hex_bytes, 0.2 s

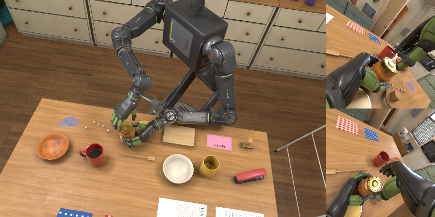R -95 986 640, -1 100 0, -72 0 -69, 68, tips 15 6 125, 21 90 126, 4 90 125, -12 90 121, -27 92 108. L -96 1069 642, -96 25 14, 14 -1 99, 62, tips 15 -10 124, 21 -86 125, 4 -88 125, -12 -87 121, -28 -102 103. Camera 1126, 6 80 60, 100 -7 0

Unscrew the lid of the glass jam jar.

7F58018EF8068018EC43A8008008008007E38008007F48088008008008008008008008008008008008008297EB8007FF80C8038028008008008118057FA800800800
